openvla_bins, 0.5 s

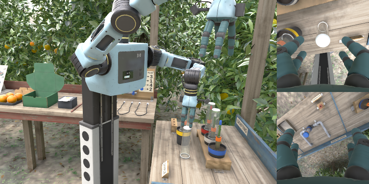R 220 -112 596, -3 97 25, 60 -19 78, 112, tips 19 -66 131, 19 66 131, -19 66 131, -19 -66 131. L 242 141 1047, -3 97 26, -34 23 -91, 76, tips 19 46 131, 19 -46 131, -19 -46 131, -19 46 131. Base. Camera 592, 3 -97 -25

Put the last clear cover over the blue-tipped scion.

128 128 128 128 128 128 255 128 128 128 128 128 128 128 128 128 128 128 128 127 166 138 128 129 128 116 128 116 128 128 139 128 128 139 128 128 117 128 128 128 128
